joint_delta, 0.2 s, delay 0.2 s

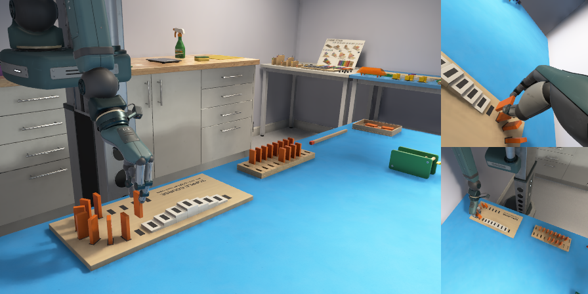R joints -85 50 117 -26 -5, 91 521 101, 5 4 -100, 2 100 4, 8, tips 15 30 125, 15 63 126, 7 44 69. Torso joints 722. Base. Camera 465 1127 433, -67 -67 -31, -71 70 2

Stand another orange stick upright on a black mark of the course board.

R500560472467500492t501505499i501495499m500500500
